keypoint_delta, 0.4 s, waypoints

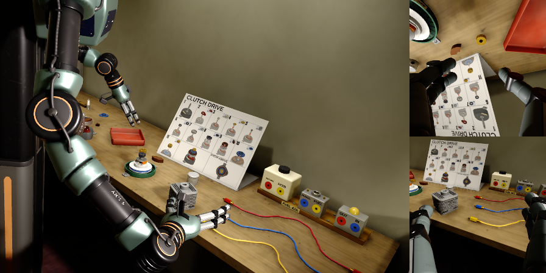R 62 464 778, 36 7 93, 93 -14 -35, 126, tips 0 -75 146, 12 74 147, -12 74 147. L -213 445 1338, 46 87 19, -36 -2 93, 60, tips 0 39 145, 12 -38 146, -12 -38 147. Base. Camera 599, 6 33 94, 99 -17 0

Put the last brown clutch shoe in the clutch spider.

R498499502500500500500499500 L497500501500500505503500496t500500500i500500500m500500500 B519480479
